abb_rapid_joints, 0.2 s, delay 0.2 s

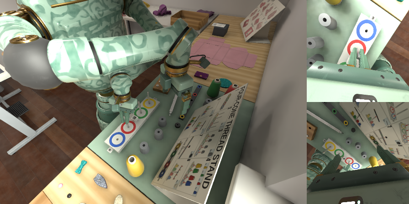R joints 102 18 -98 81 128 -103 35, 527 -70 243, 0 -1 -100, 86 -51 0, 110. L joints 71 -7 -97 88 83 -86 49, 338 -166 81, 7 -25 -96, -97 -26 0, 9. Torso joints 332. Base. Camera 668 -370 604, -41 52 -75, 83 56 -6
T_ROB_R: MoveAbsJ [102.3,17.9,-97.7,81.0,127.8,-102.7,34.9], vmax, fine, tool0;
T_ROB_R: g_MoveTo 110.0;
T_ROB_L: MoveAbsJ [70.9,-7.3,-96.7,88.3,82.9,-86.2,49.0], vmax, fine, tool0;
T_ROB_L: g_MoveTo 8.7;
Set_torso [331.6];
Set_base [0.0,0.0,0.0];

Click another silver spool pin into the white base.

T_ROB_R: MoveAbsJ [102.4,18.0,-97.7,81.0,127.9,-102.7,34.9], vmax, fine, tool0;
T_ROB_L: MoveAbsJ [70.9,-7.2,-96.8,88.5,82.8,-86.2,49.1], vmax, fine, tool0;
T_ROB_L: g_MoveTo 28.5;
Set_base [0.0,-0.1,0.0];
